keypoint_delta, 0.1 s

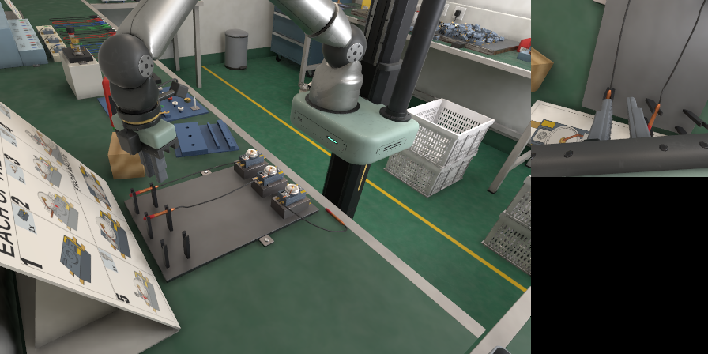R -183 397 524, 6 99 9, 84 0 -55, 18. Base. Camera 503, 5 60 80, 100 -8 0

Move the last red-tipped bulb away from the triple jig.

R515500499495500500501500510
